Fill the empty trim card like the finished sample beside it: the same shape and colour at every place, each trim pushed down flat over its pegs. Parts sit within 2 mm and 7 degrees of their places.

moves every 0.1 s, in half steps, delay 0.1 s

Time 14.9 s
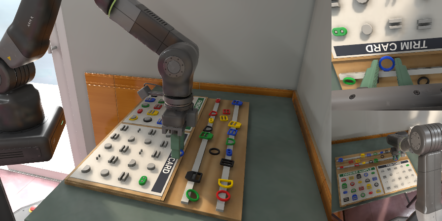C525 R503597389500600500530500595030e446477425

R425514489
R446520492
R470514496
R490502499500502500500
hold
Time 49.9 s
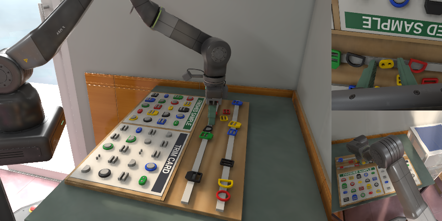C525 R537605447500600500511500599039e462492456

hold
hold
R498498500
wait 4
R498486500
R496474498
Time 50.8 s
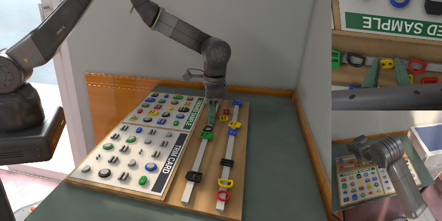C525 R537605447500600500511500599027e462492456

R483466487500502498500
R464466473500504500500
R439472453500506500500
R420484440500508500500
R413492434500508500500
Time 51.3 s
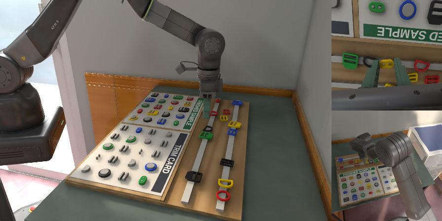C525 R529598441500600500514500599027e455484452

R413498434500508502500
R415500434500510502500
R415498434500510500500
R413498434500508500500
R413500434498508502500
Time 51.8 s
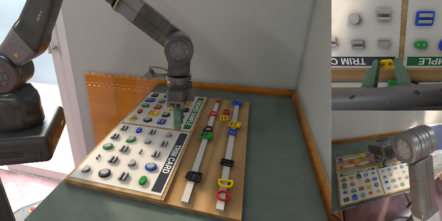C525 R506597423500600501522499597027e443472443

R413502434498508502500
R416506436500508502500
R432514449500508500500
R450522464
R473514482498502500500
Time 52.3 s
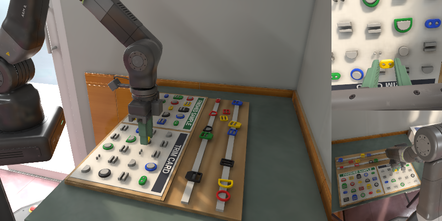C525 R483599406500600501530499595027e434467433

R492504495
hold
hold
R498506500
R498512500
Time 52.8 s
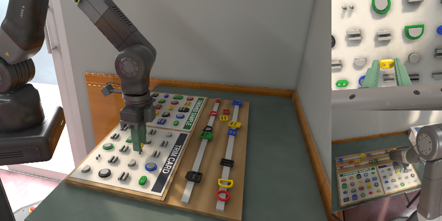C525 R480601403500600500531500595027e434467432

R500514502
R500512502
R498512502
R498512500
R498508500
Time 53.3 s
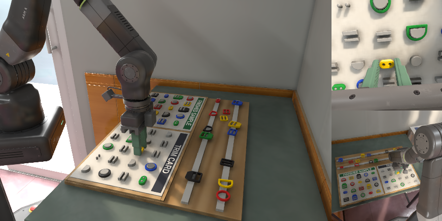C525 R480605403500600500531500595027e437469431

hold
hold
R498500502500500500510
R498498502500500500509
hold
hold
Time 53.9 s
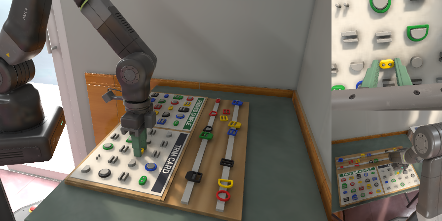C525 R480606403500600500531500595037e437470431

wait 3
R498486500
R502472502500500500508
R518462507
R539460515500502500500
R570470527500504500500
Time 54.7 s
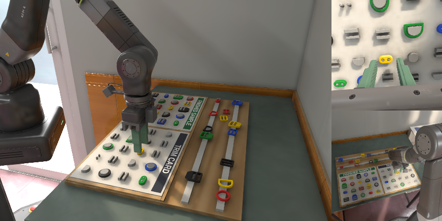C525 R482601404500600500531500595036e435468432

R594484535500506500500
R604494538500506500500
R606498538500506500500
R603498540500506498500
R603498540500508498500
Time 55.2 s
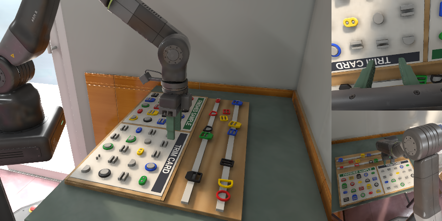C525 R507596412499600500536500593044e445474438

R604498538500508498500
R604500538500506498500
R604500538500506500500
R600504535500506500500
R580512530500504498500
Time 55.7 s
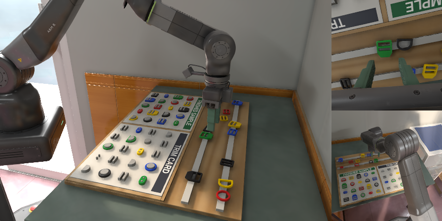C525 R537596423499600500542501591044e460489443

R557516522
R527510510500502498500
R506502502
hold
hold
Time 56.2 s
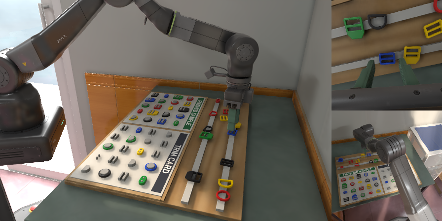C525 R550600428499600500544501590044e468500445

R500516502
R500530502
R498528502
R498516500
R498506500
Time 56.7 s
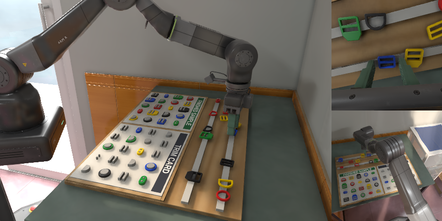C525 R550604428500600500544500590044e470503445

hold
R498498502500502500481
hold
hold
R498498500
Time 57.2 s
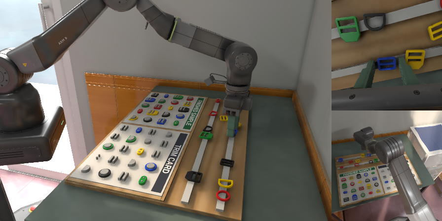C525 R550605428500600500545500589044e470503445

hold
hold
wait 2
R498486500
R494474500
R479466488500498500500
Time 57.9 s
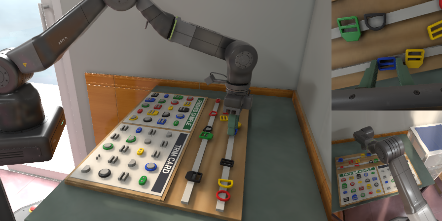C525 R550604428500600500545500589033e470503445

R458466475
R431472455500496500500
R406484439500494500500
R396492434500494500500
R396496434500494500500
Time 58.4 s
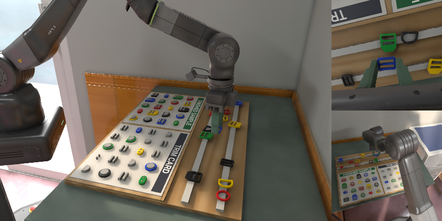C525 R533597416500600500541500591033e460489440

R398498435
R398498437500496502500
R396498436500494502500
R396498434498494500500
R396498434498494500500
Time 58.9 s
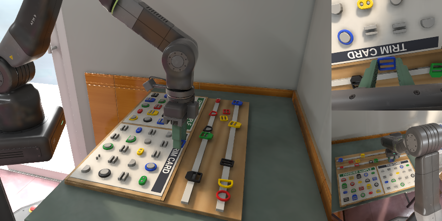C525 R502597396500600500536500593033e443474429

R396498436500494502500
R398502437500494502500
R402506439
R419514450498496500500
R440520464
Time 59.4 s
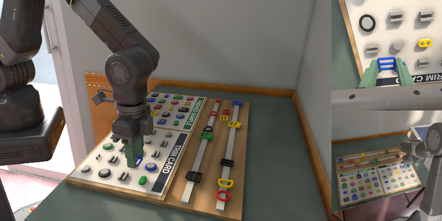C525 R477598381500600500532500595033e433469421

R469514482500498502500
hold
hold
hold
R500506502
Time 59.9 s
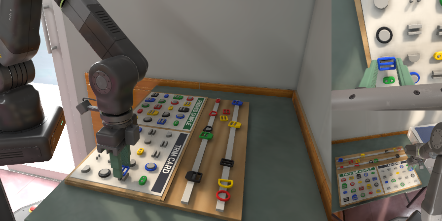C525 R472601377499600500531500595033e432469417

R500514502
R500514502
R498512502
R498512502
R498512502
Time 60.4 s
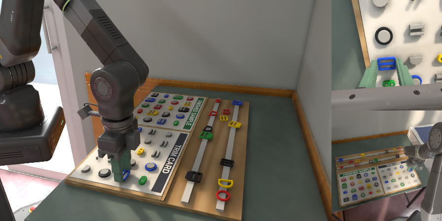C525 R472605377499600500531500595033e434471416

R498508502
hold
hold
R498500502500500500510
R498498502500498500509
hold
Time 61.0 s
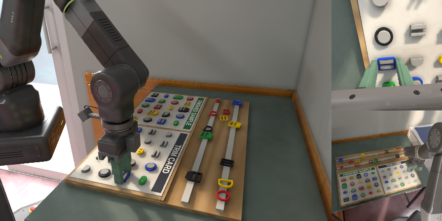C525 R472606377499600500530500595033e434472416

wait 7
R498498502
hold
hold
R498486502
R502472502498502500500
R518462495498508498500
R541460489500516498500
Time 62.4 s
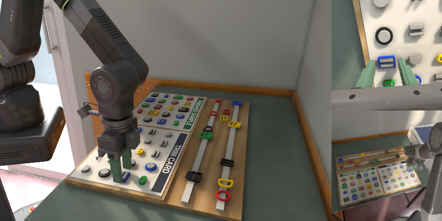C525 R472603377499600500530500595042e433470417

R568470479500528500500
R592482473500538500500
R602492469500540500500
R602498469500540500500
R602500471500542498500
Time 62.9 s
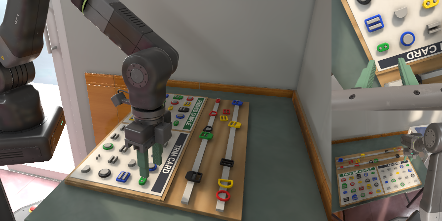C525 R493596371499600500555500583042e440476415

R602498471500542498500
R602500469500540498500
R598504471500540498500
R580510476498532500500
R555514484498522500500
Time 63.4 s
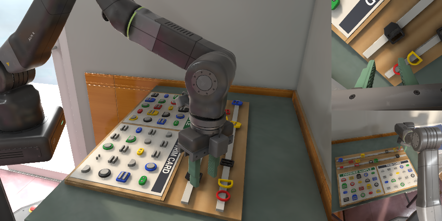C525 R521597362499600501583500555042e456494410

R527510492500512498500
R506502498
hold
R498498502
R500502502
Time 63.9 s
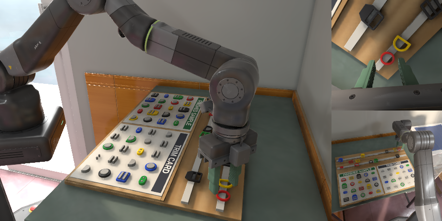C525 R529599360500600500589500546042e461501409

R500514502
R498528502
R498526502
R498516502
R498506502
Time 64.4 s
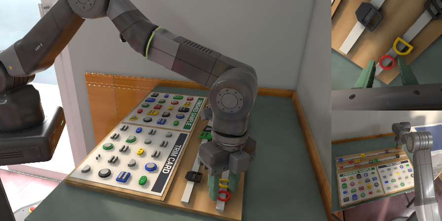C525 R529604360500600500589500546042e462504408

hold
hold
R498498500500500500480
hold
hold
hold
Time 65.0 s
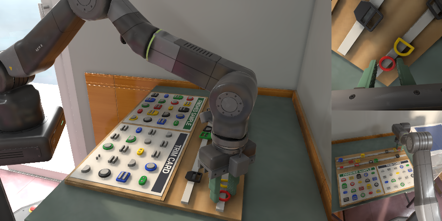C525 R529605360500600500589500546030e462504408

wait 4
R498486502
R496472506498498500500
R487464519498492500500
R471464536500486500500
R452472559502478500500
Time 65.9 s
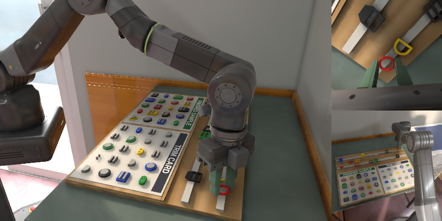C525 R528601361500600500587500548030e460500409

R436484578500470500500
R432492587500466500500
R431496589500466500500
R430498587500466502500
R430498587502466502500
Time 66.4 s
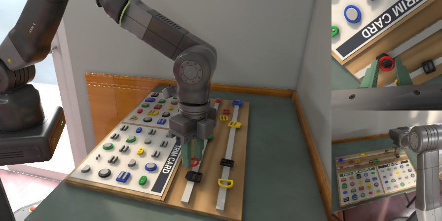C525 R512597382500600500571500571030e449482421

R432498587502466500500
R432498587500468500500
R430500587500468502500
R432506583502468502500
R445516566502474500500
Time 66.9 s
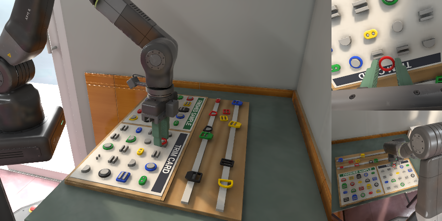C525 R493597406500600500545501589030e438470434

R462520547500480500500
R480514525
R493504508
hold
hold
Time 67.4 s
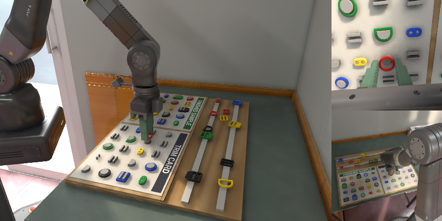C525 R485601416499600500531500595030e436467439

hold
hold
hold
R498500500
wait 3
R498506500500498500500
R498512500
R498514502
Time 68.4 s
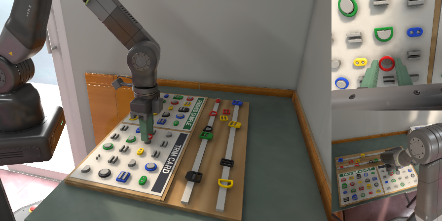C525 R485602416499600500530500595030e436468439

R498512502
R498512500
R498512500
R498508502
hold
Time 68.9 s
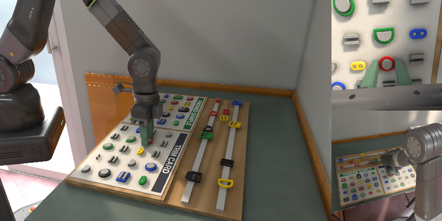C525 R485606416499600500530500595030e439470439

hold
R498500500500500500510
R498498500
hold
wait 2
R498498502
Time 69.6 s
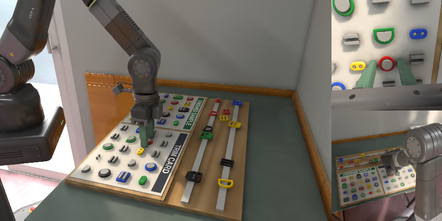C525 R485606416499600500530500595040e439470439

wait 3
R498486500
R502472502500500500504
R513462513500502500500
R532460528500504498500
R557470548500504498500
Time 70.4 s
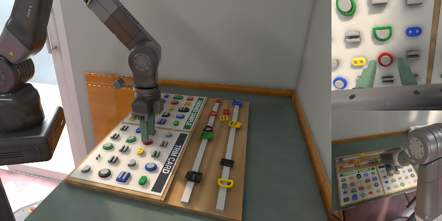C525 R486601417499600500531500595040e436468440

R574482563500506500500
R583492568500508500500
R583498568500508500500
R581500568500508500500
R581498570500508498500
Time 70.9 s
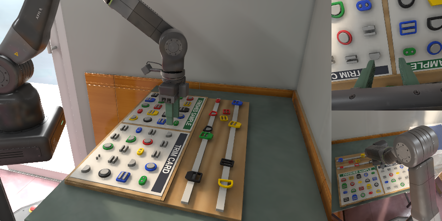C525 R506596434499600500537501593044e443472448

R583498570502508498500
R583500568502508498500
R583502566500508498500
R579504566500508500500
R564510555500506500500
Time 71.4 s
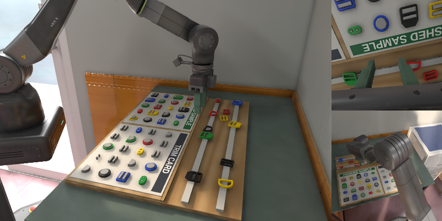C525 R530597453500600500544500590044e455484458

R545516537500504498500
R521510518
R504502504
hold
hold
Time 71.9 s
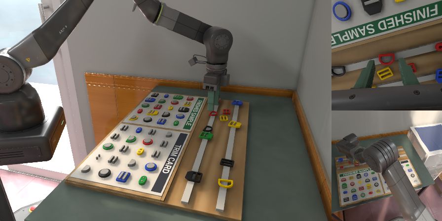C525 R540599461500600500547500588044e461492463

hold
hold
R498516500
R498530500
R498528500
R498518500
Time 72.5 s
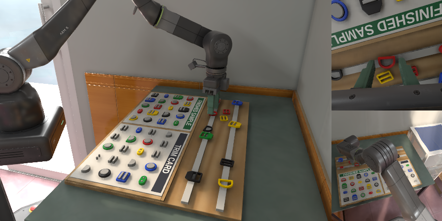C525 R540604461500600500547500588044e462494463

hold
hold
R500498500500500500481
hold
hold
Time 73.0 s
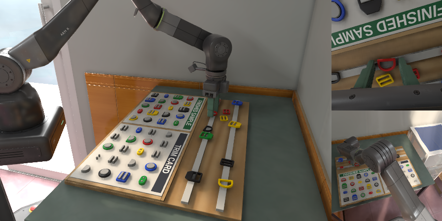C525 R540605462500600500547500588044e463495463

hold
hold
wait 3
R498486500
R494474498
R481466485500498500500
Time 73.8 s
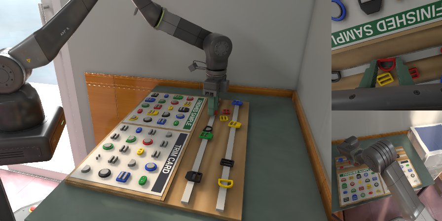C525 R540604461500600500547500588033e463495463

R462464467500496500500
R436472443500492500500
R415484426500490500500
R408494417500488500500
R406498417500488502500
